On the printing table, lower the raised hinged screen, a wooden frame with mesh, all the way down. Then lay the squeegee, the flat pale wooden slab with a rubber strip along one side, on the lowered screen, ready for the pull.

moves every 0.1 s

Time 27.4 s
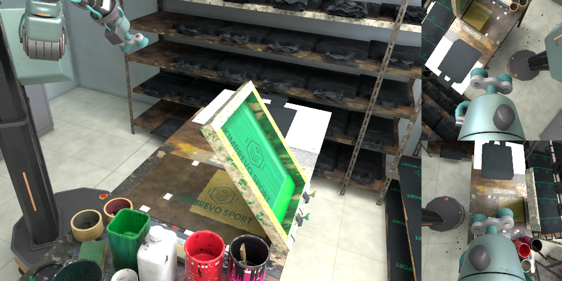C532 R451567468538578551593469479040e397496495 L439539613519587454403523504040e362509670

hold
R506501500499501500500
R515504500496503499500e502500505
R527507499493505498500e509500511
R538509499491507497500
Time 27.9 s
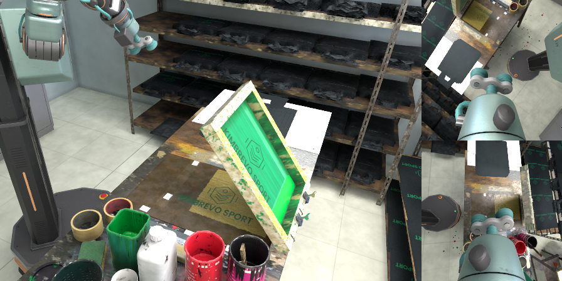C532 R459569468542580544591465477040e399497497 L439539613519587455403524504040e362509670

R547512499489509496500e533508525
R552513499488510496500e539512530
R554514499487510496500e539514531
R554513499487510495500e535516530
R554514498487511495500e533518529
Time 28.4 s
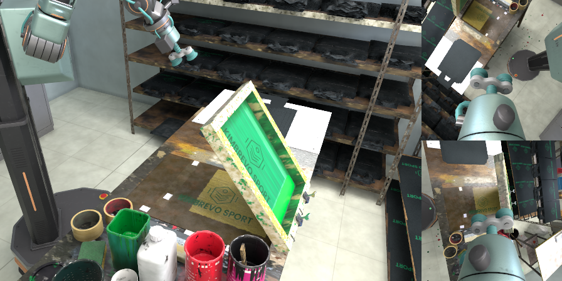C532 R486576468553583518583453471040e417502511 L439540613519587454403523504040e362509670

R554513498487511495500e532520529
R553514498487511495500e528520526
R553516498487511495500
R552519497487510495500
R551522495487510495500
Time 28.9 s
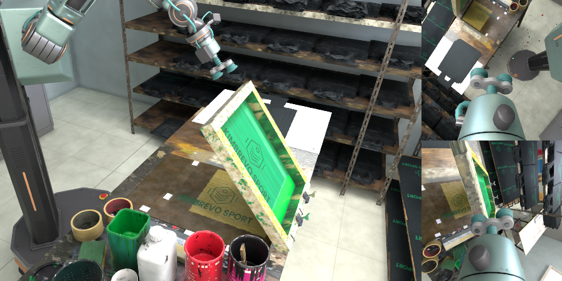C532 R513584468560579490573440468040e432514524 L439539613519587454403523504040e362509670

R545527494487510495500
R536529493488509495500
R526527493491507496500
R516520494495504498500
R507512496498502499500
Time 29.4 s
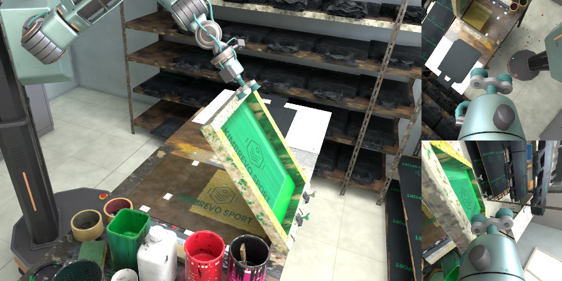C532 R528597465562573472566432470040e444529530 L439539613519587454403523504040e362509670

hold
R500501500
hold
hold
R500500500
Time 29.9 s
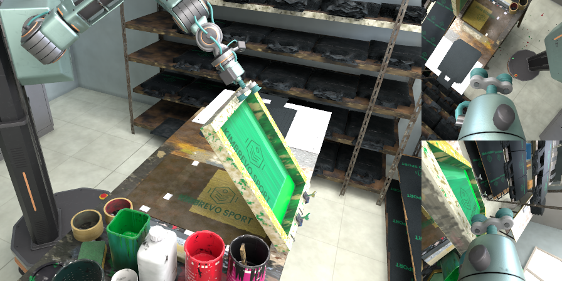C532 R528598465563572471566431470040e445530530 L439539613519587454403523504040e362509670

R498501500
R494504503
R489508508e499503512
R484513511
R479518512500500499500
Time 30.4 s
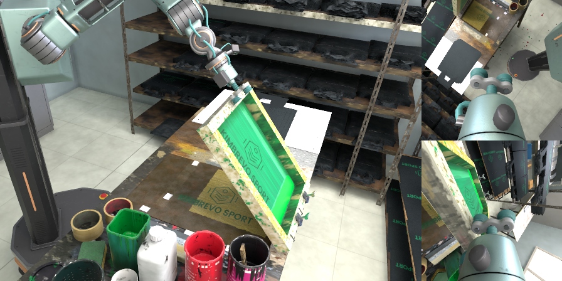C532 R523601468563572471566431470040e444530534 L439539613519587455403523504040e362509670

R473524513499500499500
R468530515499500499500
R466535517499500499500
R466538516e502515522
R468540515500500499500e505520520
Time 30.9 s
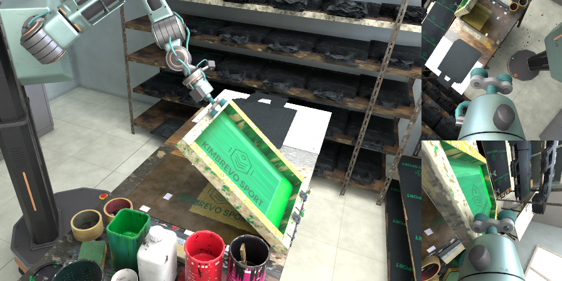C532 R507617475565570470564429471040e442534545 L439539613519587455403523504040e362509670

R469543515500500499500e506523518
R471544514499500499500
R473546512499501499500
R475548511499501499500e511529508
R477548510499500499500e512527501
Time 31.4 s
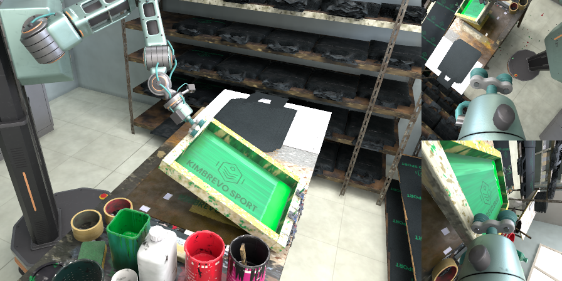C532 R494640482567568469561426472040e446547552 L439539613519587454403523504040e362509670

R479550509499500498500e513527498
R482551508e515530492
R485549507500500499500e514535494
R488546506500500499500e513537493
R491541505e511534492 L500500500
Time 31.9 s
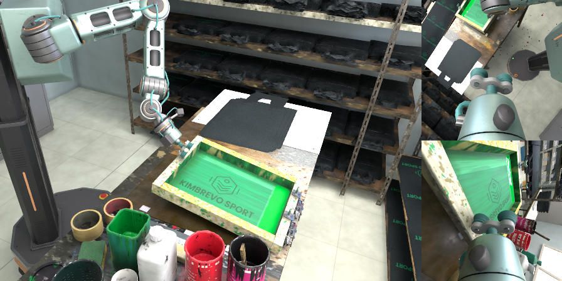C532 R486663485569566469560424473040e453563550 L439539613519587454403523504040e362509670

R494535504500500499500e508532494
R495528502e505529496
R496524501500500499500e506522492
R498520501e507514488
R499517501e505512488
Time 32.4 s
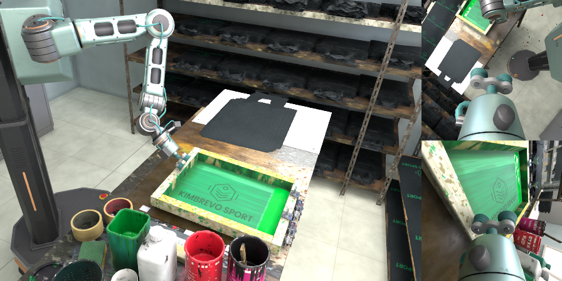C532 R484675486569565469559424473040e456574546 L439539613519587454403523504040e362509671

R499515500e504511490
R499513500499500499500e505510488
Re503507492
R500504500
hold
hold
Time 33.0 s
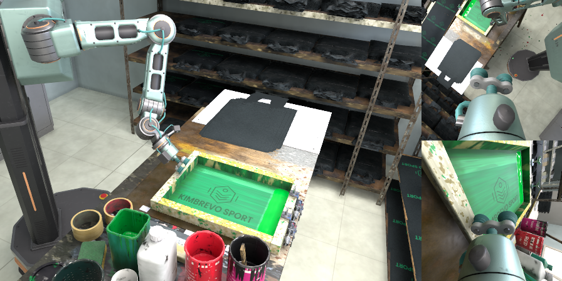C532 R484679486570564468558423474040e458577542 L439539613519587454403523504040e362509670

R499495495501501503500
R497487489502501506500
R496479477504501509500
R493476467505502513500
R491480457507502517500e502462450
